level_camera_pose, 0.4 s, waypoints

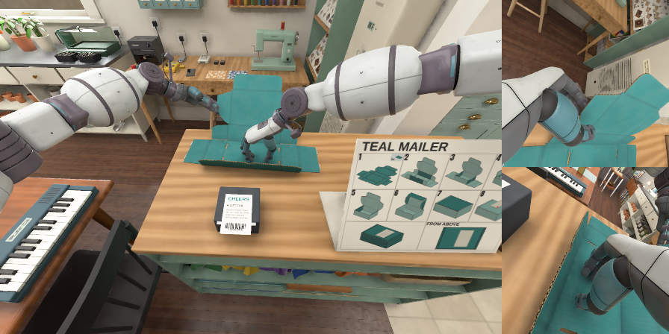R 30 497 487, 5 100 0, -98 5 19, 37, tips 22 29 153, 30 87 154, 5 87 154. L -143 406 694, 89 32 -32, -6 -61 -79, 31, tips 22 -32 153, 30 -84 154, 6 -84 154. Base. Head 2 49. Camera 521, 0 75 66, 100 0 0
R508624372505600500402505519037t500500500i500500500m500500500 L464601423589532468494439421031t500500500i500500500m500500500 B500500500 E500500

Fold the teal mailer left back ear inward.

R508630372509600499402509519049i501521502 L452601427589531468494437422031i501500500 B499500500 E501500
